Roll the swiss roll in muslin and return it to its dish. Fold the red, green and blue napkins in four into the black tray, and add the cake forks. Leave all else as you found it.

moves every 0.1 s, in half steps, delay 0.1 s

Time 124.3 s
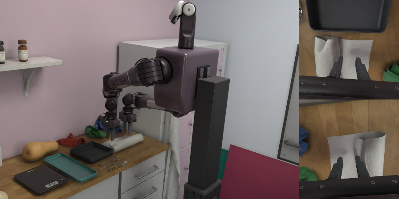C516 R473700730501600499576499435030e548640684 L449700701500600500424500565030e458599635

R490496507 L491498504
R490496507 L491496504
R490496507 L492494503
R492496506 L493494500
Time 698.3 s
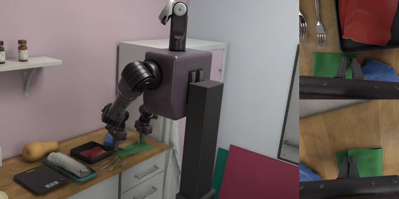C516 R496708716493598519570518431007e575640671 L457708681483599501432488572012e463627600

hold
hold
R500498497
R500498497502500499504 L500498497500500500504
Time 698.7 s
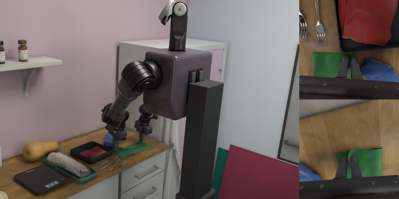C516 R496708716493598518570518431010e575640671 L457708681483599501432488573007e463627600

hold
R500498497500500500504 L500498497500500500503
hold
R500498497
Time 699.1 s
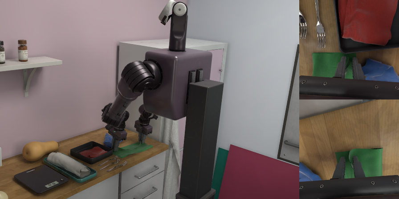C516 R496708716494598519570518431018e575640672 L457708681483599500432488573014e463627600

R500494497 L500494497
R499490498 L500490497
R498486501 L499486498
R497480502 L499482498500500500503
R494476502 L498478501
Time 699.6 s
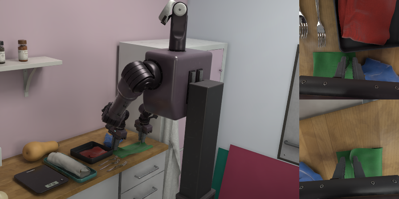C516 R496706716494598519570518431018e574640671 L457706682483599500432488573014e463627600

R494474502500500500503 L500476500
R497476500 L500474500
R499478498500500500504 L502474499
R499478496500502500500e477510482 L501472494503500500500
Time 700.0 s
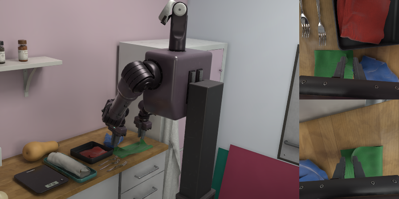C516 R495701717493598519570518431018e570642669 L457701682483599500432488573017e463627600

R501478494501504502500e476512473 L501472492504498499505
R501480492500508503500e478512469 L502466489508496497500e499510488
R504478492498512504503e476510466 L502462486510496498500
R503478490499514506500e476508466 L504460485512496496500
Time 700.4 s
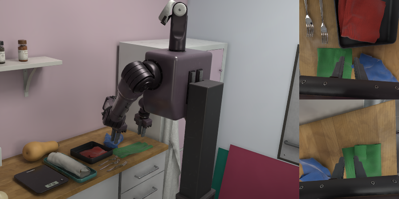C516 R495697716493598519568519429022e566644663 L457695682484599504431486571022e464629598

R505478489499514506500e478510464 L506460484512496496503
R505480489499516506500e479508463 L505460482513494498500e529530468
R505482489499516506500e484504470 L503464483513494498500e530528467
Re491502484 L502480489508496497500e511512485
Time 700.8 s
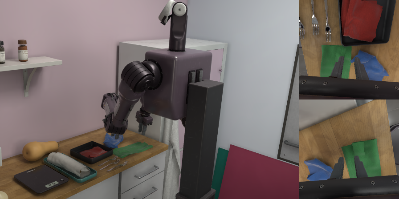C516 R496693715490598518558520421025e561646653 L458686679486598513428480567025e468635591

R500494497500502500503 L501492494e491496504
R500498500500502500504 L500496497500500500500e487492509
R500494497500506503500 L501488494504498499503e500502497
R504490492500508503505 L502478489509498499505e510510490
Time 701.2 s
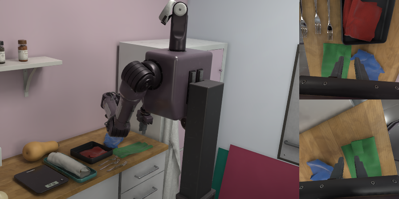C516 R496691714490598518554521419025e560646651 L458683677486598517427479565025e469636590

R505488489500508503500 L504478485509498499500e507506493
R501490492500506503500e502500489 L502484489506498498500e500500497
Re506500498
hold
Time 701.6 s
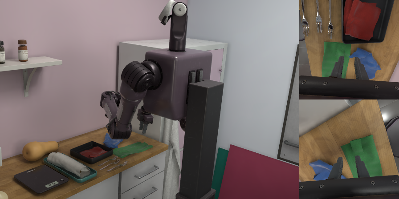C516 R497689713489598518549521415030e559647646 L458679676487597522426476562025e472638587

R500498500
hold
hold
hold
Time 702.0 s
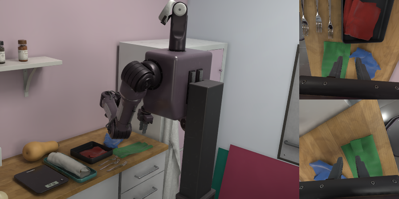C516 R497690714489598518549521415030e559647646 L458680676487597522426476562030e471638588

hold
hold
hold
hold
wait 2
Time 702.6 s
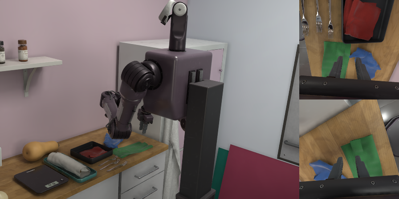C516 R497689713489598518549521415030e559647646 L458680676487597522426476562030e472638588

hold
R500500497500500500496 L502504496500500500495
R502506496500500500493 L503510498497500500500
R505512497499498498500 L504518499497502500493e489498498
R507516495497496500500 L508526501497504500500e485500493
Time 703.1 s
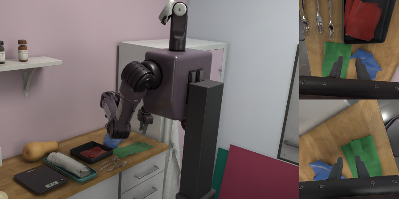C516 R497691713489598518549521415024e560647647 L459681676488597521426477563028e470638588

R505520494496496501495 L508536501494504499494e478494496
R507524493496498498500 L508540501493504500500
R509528491496496498495 L508544501493504500495
R510530493494496499500 L508546501493504500500
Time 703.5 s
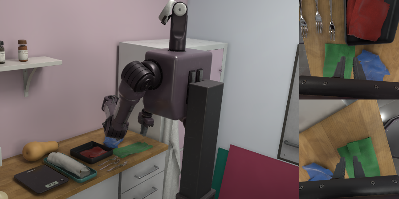C516 R498697712489598514552517416013e564647650 L461692677489598515428481567012e466636587

R508528494496496501497 L508546501494504499497
R507528493496496501496 L508544501494504499496
R507526493 L507542500494504499500
R505524494497498500497 L506536501494502499497
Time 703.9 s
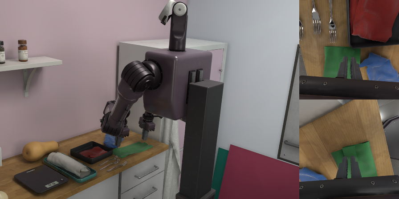C516 R500703712489599510554514417007e567646652 L462701678489599511430484569007e463634589

R507520495497498500500 L504530499497502500500
R502516496 L504522499500502500500
R502514496 L503518498
R502512496 L500514497
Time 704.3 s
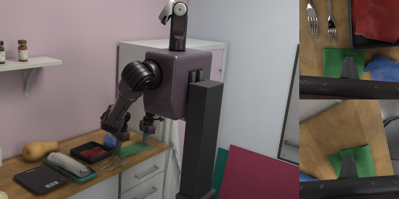C516 R501707711489599509555513418000e571645654 L463707679490599509431486571000e462633592

R502510499 L500510497500500500500
R499508498 L500508497
R499508498 L500508497
R500506497 L500506497
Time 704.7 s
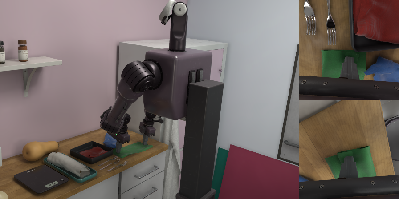C516 R501710711489599509555513418000e573645656 L463710679490599509431486571000e462632592

R500504497 L500504497
hold
hold
hold
R499500498 L499500498
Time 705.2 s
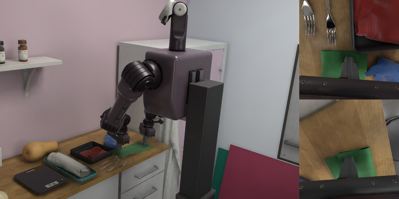C516 R501711711489599509555513418000e574644657 L463711679490599509431486571000e462632592

R497500500 L497500500
R495498503 L496498501
R493498505 L493498505
R492500506 L491498509
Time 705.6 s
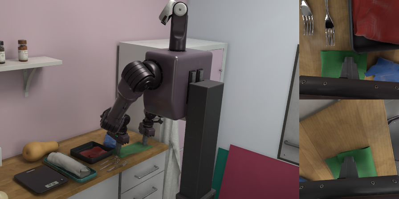C516 R500711712489599509555513418000e573644658 L462711679490599509431486571000e462632593

R491500509 L491498509
R490498510 L490498507
R490498510 L490498507
R491500509 L491498509
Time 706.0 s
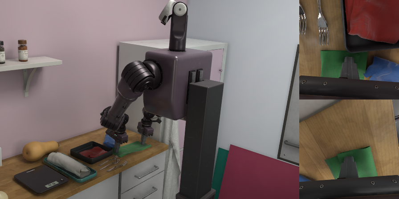C516 R498711715489599509555513418000e570644660 L460711682490599509431486571000e462630596

R491498509 L491498509
R492498506 L492498506
R493500505 L492498506
R495498503 L495498503
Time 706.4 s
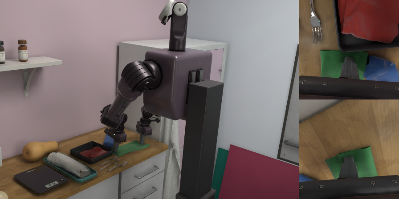C516 R496711717489599509555513417000e568644662 L458711684490599509431486571000e462628598

R497498502 L497500500
hold
L500498497
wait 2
R500496497 L500496497
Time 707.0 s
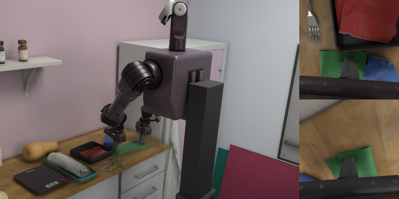C516 R495711717489599509555513418000e568644662 L458711685490599509431486571000e462628599

R500494497 L500492497
R500490497 L500488497
R500486497 L499486496
R499486496 L499488496
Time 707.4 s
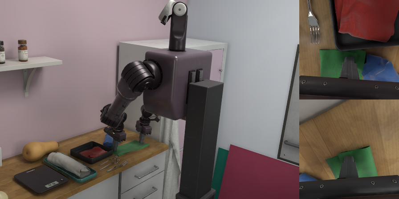C516 R495710717489599509555513418000e568644662 L458710685490599509431486571000e462628599

R498488497500498500506 L502490496500500500506
R500494497500498497500
R504496495499496496508 L504498495499502498508
R503498490499494496500 L505498494498504497500
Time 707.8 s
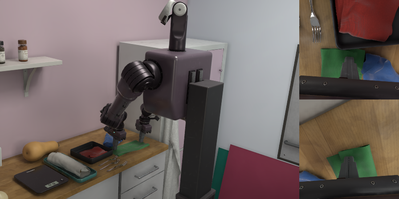C516 R496708717491599508557512419006e566644661 L458708685490599508431487571001e462628598

R502498489501492494503 L507496493497506495508
R504496488500492493500 L510496490495506496500
R504496488499490491500 L510498490495506496503
R505498487499490491500 L509498491497506495500
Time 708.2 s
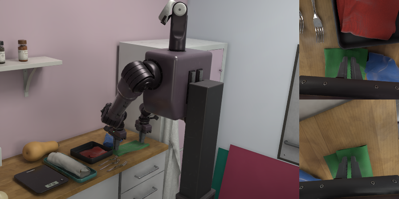C516 R496708715495600508562509422008e565645661 L460708684493600506433491574010e462627599

R504498488500492493505 L506498491497506495503
R503498490499494496500 L506498491
R503498493500496497500 L505498494499502498500
hold
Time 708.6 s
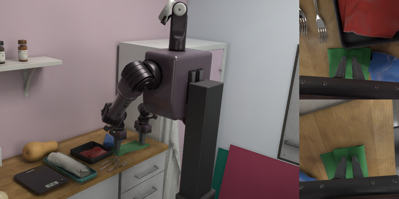C516 R497708714499600507566506425013e562645660 L461708683496600504436494577013e463627600

R502498496
hold
hold
R499496496
Re489508498 L499496496e499500506
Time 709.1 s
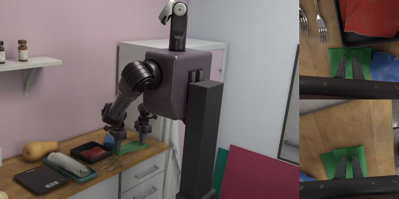C516 R497708713499600507567506426013e562645660 L461708683496600504436495577013e463627600

Re480518492 Le497510507
Re470528485 Le499520506
Re462534478 Le502526503
Re457534474 Le505530504
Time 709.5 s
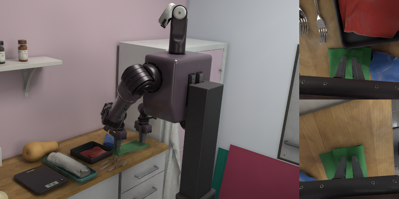C516 R497708713499600507567506426013e559649658 L461708682496600504436495577013e462630600

Re457532474 L502498496e505528507
R500498497e462526478 Le505524507
Re474518487 Le505516507
hold
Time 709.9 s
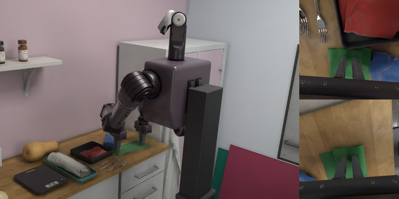C516 R497708713499600507567506426013e551656651 L461708682496600504436495577013e463637600

hold
L500500497
hold
R500500497
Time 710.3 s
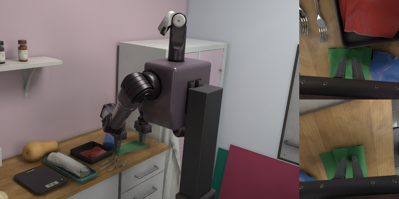C516 R497708713499600507567506426013e549657650 L461708682496600504436495577013e464638601

hold
R500500497499500498500 L499500496499500498500
R500502497498500497500 L499502496496500498500
R500504497498500497500e497502507 L500506497498500497500
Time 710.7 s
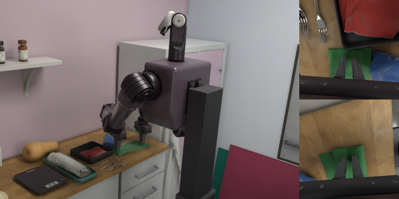C516 R497708713500600506567505426013e549657650 L461708682497600503436496577013e464638601

R500508497497500495500e502502506 L500508497498500497500
R502508496 L499506496
R500506497 L500504497
R500504497 L500504497
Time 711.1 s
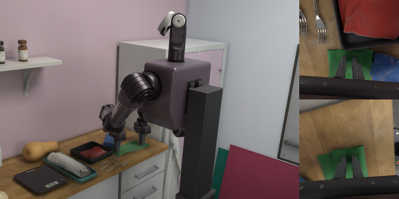C516 R497710713503600504567501426013e549657651 L461710682499600501436499577013e464637602

R500504497 L500504497
R500504497 L500504497
R500504497 L499504496
L499502496
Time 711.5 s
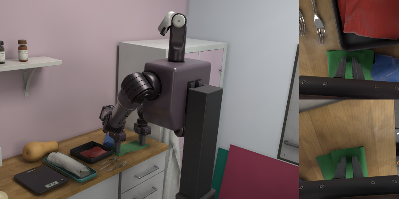C516 R497712713503600505567502426013e551657652 L461712682499600501436498577013e463637602

R500502497
R500504497 L500502497499500498500
R500504497500500500504
L500502497500500500504
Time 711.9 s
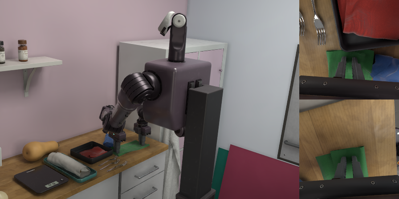C516 R497712713502600505567502426013e552657652 L461712682499600501436499577013e463636603

hold
hold
R500502497500500500505 L500502497500500500508
hold
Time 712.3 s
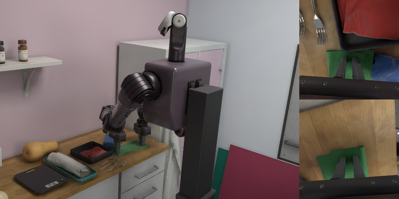C516 R497712713502600505567502426021e552657652 L461712682499600501436499577019e463636603

R500504497499500498504 L500502497500500500504
R499504498 L499502498
R499502498500500500504 L499502498499500498505
R497502500 L497502500
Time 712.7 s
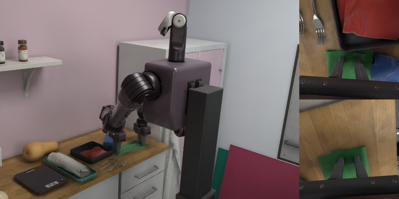C516 R497712714503600504567501426029e551657653 L461712683499600501436499577029e463636603

R497504500500498500505 L497502500500500500504
R497504500 L497502502
R497504500500500500504 L497502502502500499505
R497504502 L497502502
